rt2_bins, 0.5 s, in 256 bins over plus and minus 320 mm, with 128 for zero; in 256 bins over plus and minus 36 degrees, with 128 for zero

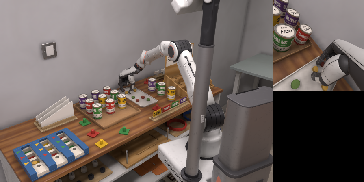R 807 90 29, 3 2 -100, 76 65 3, 16, tips 22 40 177, 22 93 179, 9 61 105, -14 57 93, -30 56 85. Base. Camera -713 709 820, 82 -38 -44, -42 -91 0

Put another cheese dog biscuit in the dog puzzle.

0 128 128 127 128 128 128 255 128 131 128 128 124 128 128 128 128 128 128 128 128 128 128 128 128 128
